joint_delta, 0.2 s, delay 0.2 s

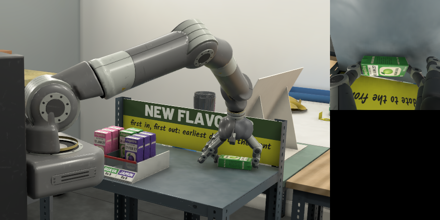R joints 19 66 44 70 -54 49 -111, 816 118 29, 27 21 -94, -57 82 2, 110, tips 0 -69 176, 30 113 167, 0 64 179, -30 113 167. Torso joints 884. Base. Camera -526 -1129 560, 62 76 -20, 78 -63 3

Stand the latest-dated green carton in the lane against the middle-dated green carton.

R499472494530504490546485t500512500i500487508m500483500r500488508 B500500500
